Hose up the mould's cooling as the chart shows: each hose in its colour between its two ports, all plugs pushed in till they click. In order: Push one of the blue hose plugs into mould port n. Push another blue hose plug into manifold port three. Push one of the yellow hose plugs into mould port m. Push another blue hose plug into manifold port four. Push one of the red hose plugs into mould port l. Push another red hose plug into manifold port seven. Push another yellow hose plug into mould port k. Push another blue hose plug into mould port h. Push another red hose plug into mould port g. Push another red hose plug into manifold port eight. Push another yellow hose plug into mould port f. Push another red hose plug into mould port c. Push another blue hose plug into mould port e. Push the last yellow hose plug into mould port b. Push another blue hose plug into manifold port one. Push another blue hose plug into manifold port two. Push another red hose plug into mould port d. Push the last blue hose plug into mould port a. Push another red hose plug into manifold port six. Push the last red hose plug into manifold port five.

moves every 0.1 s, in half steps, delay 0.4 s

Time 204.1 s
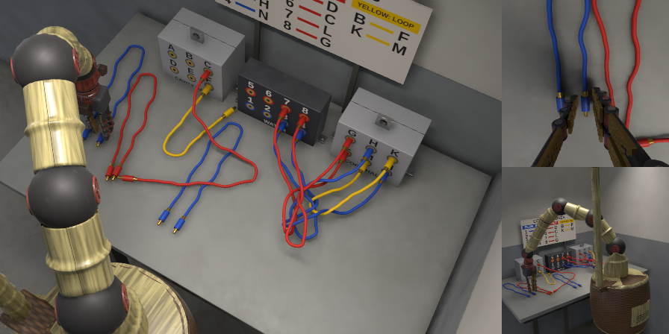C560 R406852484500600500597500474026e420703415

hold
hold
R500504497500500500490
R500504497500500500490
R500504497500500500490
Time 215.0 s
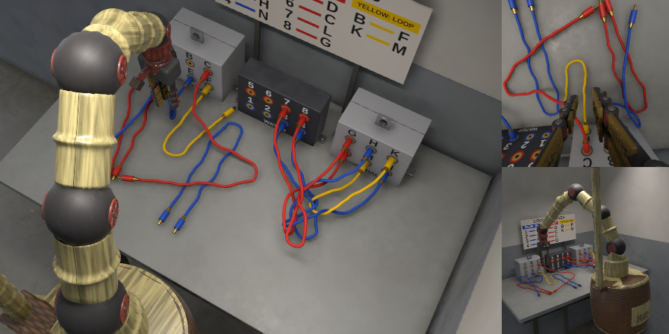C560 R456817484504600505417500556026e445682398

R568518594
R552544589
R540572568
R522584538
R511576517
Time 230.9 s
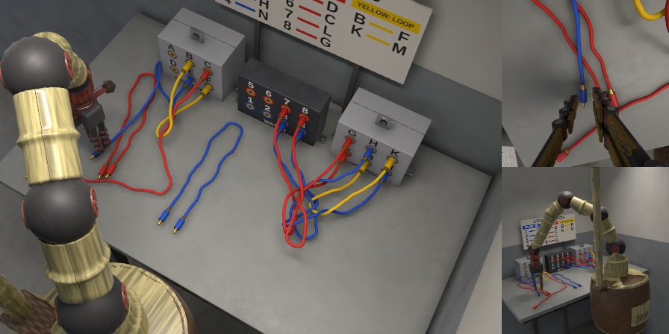C560 R406844470500600500574500433026e420692405

R500508503
R499520508501502502500
R499534508
R501538507
R500536503
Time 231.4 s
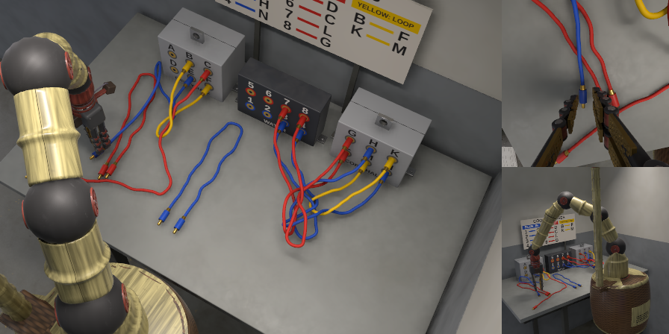C560 R406845470500600500574500433026e420693405

R500526500
R502518496
R500510497
hold
R500502497500502500490
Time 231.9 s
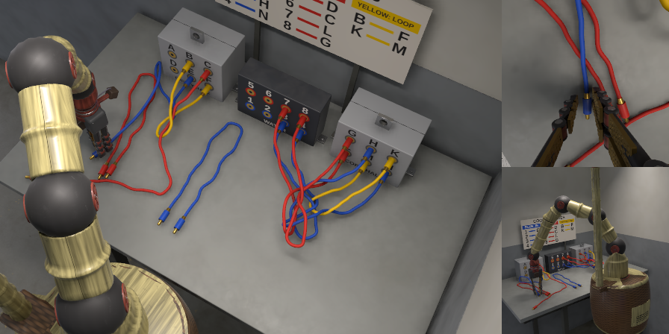C560 R406854472500600500573500432026e419699410

R500502497500502500490
R502502496500500500490
hold
hold
hold
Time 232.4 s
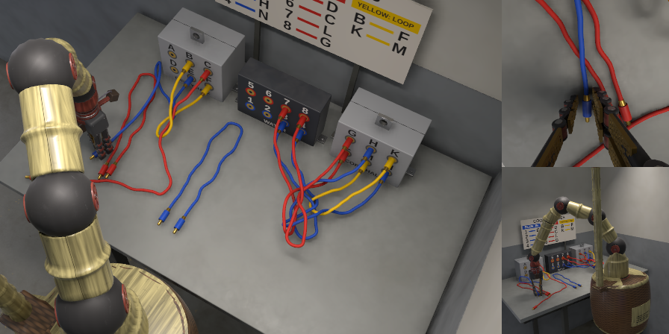C560 R406856472500600500573500432026e419701412

R502502496500500500480
hold
hold
hold
hold
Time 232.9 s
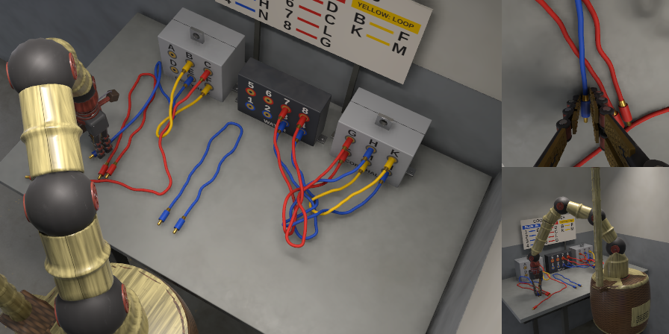C560 R406856472500600501573501432016e419701412

hold
hold
hold
R500478497495500504500
R499450496490500510500
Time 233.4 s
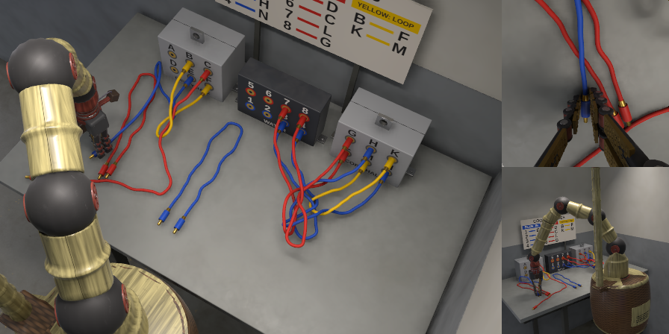C560 R406856472500600501573500432015e419701412

R499410498485500517500
R499386496479500519500
R500372497476500521500
R502374499474502522500
R510376500476510524500
R521380501478522524500
R548396503483544521500
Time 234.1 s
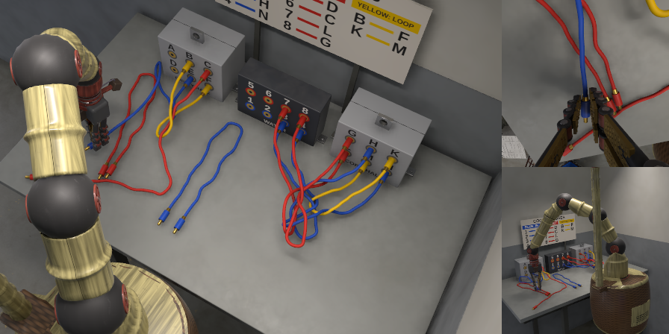C560 R406842471491599491573501432015e424694408

R573418506488564517500
R592448507491580512500
R597470511496584508500
R595488512498586501500
R595494512499586498500
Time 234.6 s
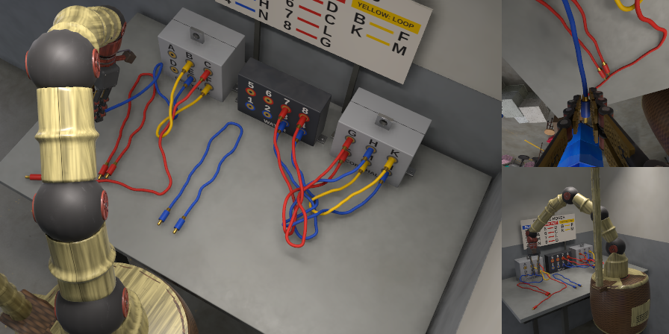C560 R410813472470593478561501421015e434686402

R596498509499586498500
R597496511500586497500
R600496511500588497500
R600496511499588498500
R601498510499586498500
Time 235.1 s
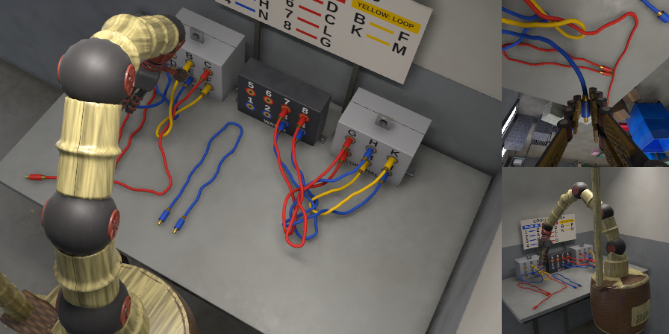C560 R434807475456590503494500400015e449679392

R600498511498586497500
R600498508498586497500
R599498509499586496500
R593500509499580496500
R586500509498574497500
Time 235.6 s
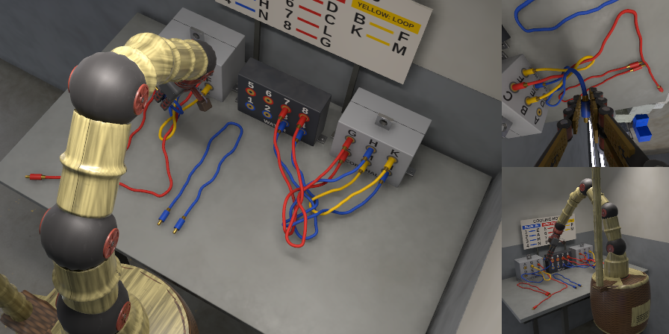C560 R459806478468589532427499431015e455675382

R577510508495566497500
R572522507490560497500
R566532507489556499500
R561548506484550502500
R552576505475542507500
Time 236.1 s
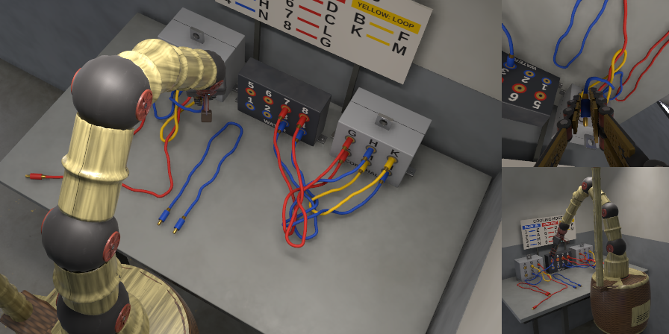C560 R481807481494590544401498490015e456673380

R538602506467530510500
R523614507464516513500
R511608507469504512500
R506590508474500512500
R506564508482498509500
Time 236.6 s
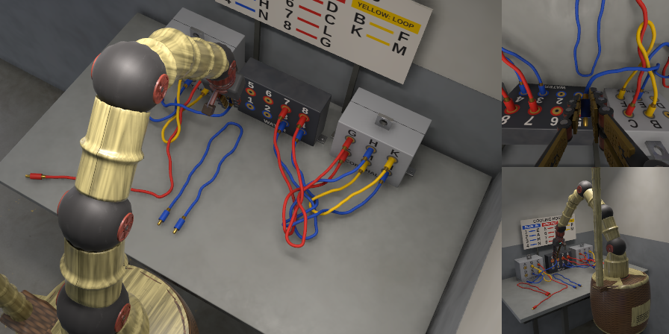C560 R498818484511595529409498541015e462680393

R510538513489498506500
R508518514
R505504506500500500500
R500498500
hold
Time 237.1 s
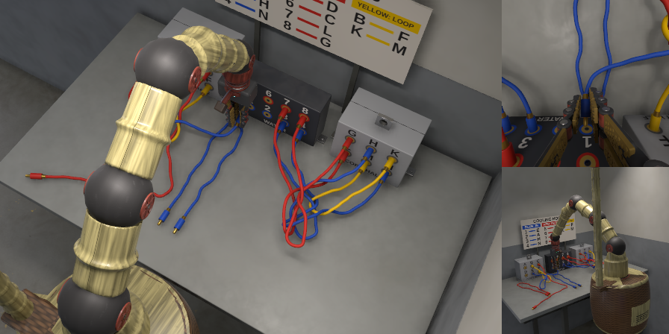C560 R502842487502600504412500547015e471702413

hold
hold
hold
hold
hold
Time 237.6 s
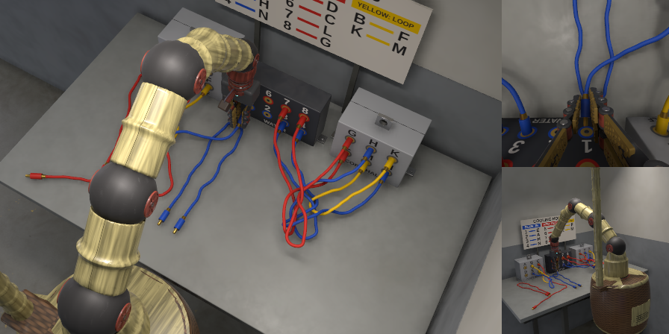C560 R503846489500600501412500547015e473706416

hold
R506498488
R513498477
R522498463
R528500455499500498500
R529508452497500500500
R524520456
R518524471
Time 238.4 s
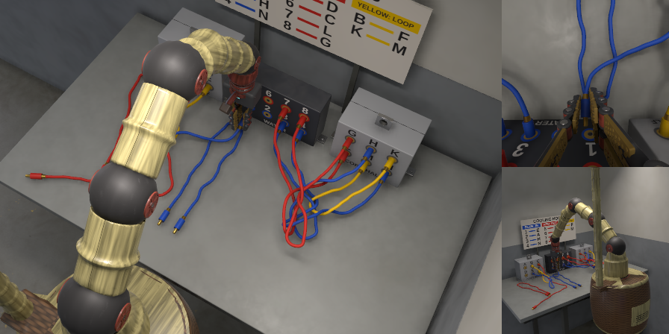C560 R505847486500600501412500547015e473706415

R511526481
R503524490
R501520494500498500509
R500516497
R501514494
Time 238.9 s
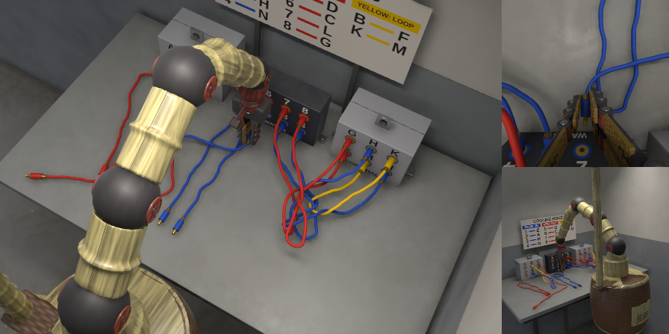C560 R511851477500600500412500547015e478705412

R501512494
R501514494500500497490
R501514494500500497491
R501512494500500497492
R501512494502498496492
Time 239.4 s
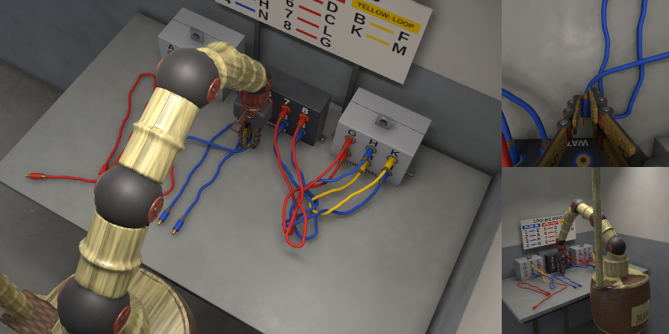C560 R511854477498600499412499547017e479708413

Re505506513
hold
hold
hold
R501512494502498496507
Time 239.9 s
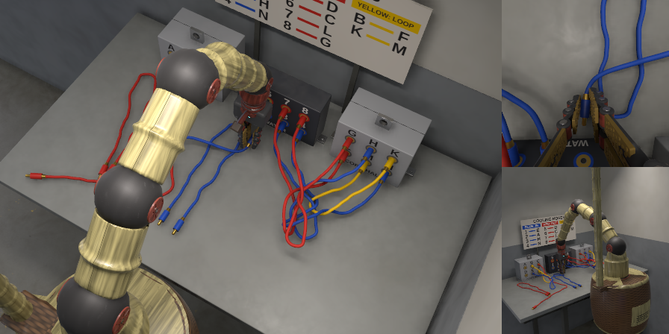C560 R511854477498600499412499547016e479709414

hold
hold
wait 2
R502512493
R502512493500500497490
hold
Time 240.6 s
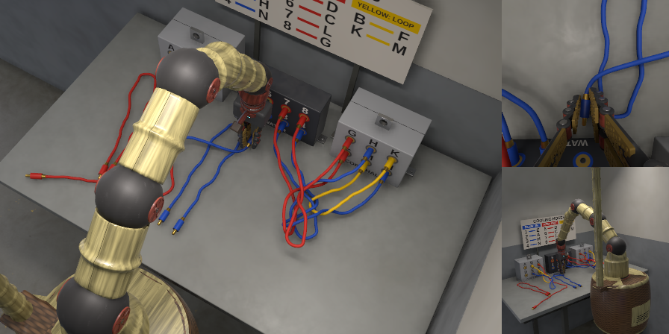C560 R510854477499600499412499547016e479708414

hold
hold
hold
hold
R501512494502498496500
hold
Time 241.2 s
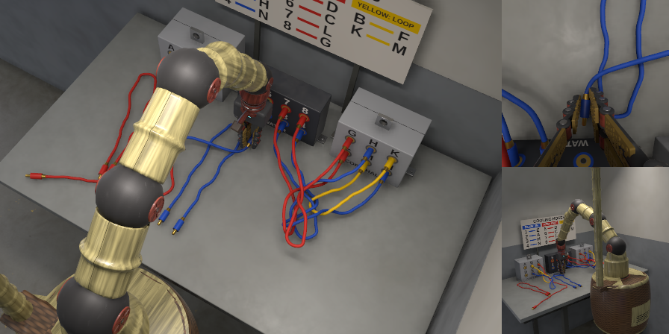C560 R511854477498600499412499548016e479708414

hold
R502486496
R499460498500500497500
R488432504
R471422512502498499500
R454446529502494499500
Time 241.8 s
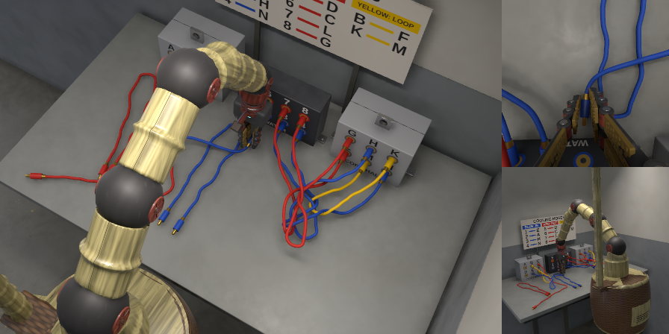C560 R511854477498600499412499548016e479708414

R447488539498494501500
R466528541496496501500
R496542536
R513532526
R516512518501500502500
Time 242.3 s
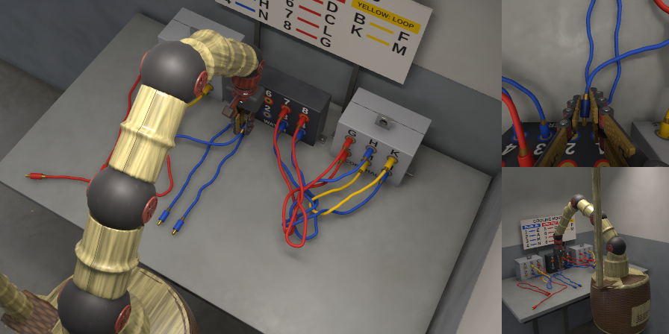C560 R506841480500600500411499547015e474700410

R510496510
hold
hold
hold
hold
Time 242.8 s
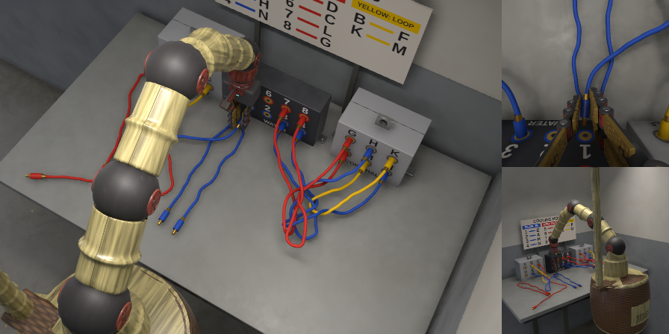C560 R503848490498600498411500545015e473709418

R506498508502490499500
R512496516502484499500
R512496519
R509496511
R505498506500498497500
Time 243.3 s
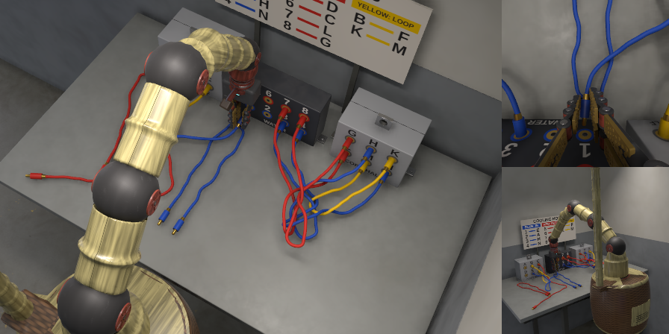C560 R503849490498600498411500545015e473709418

R505496503
R505496503
R505496506
R504498505
hold
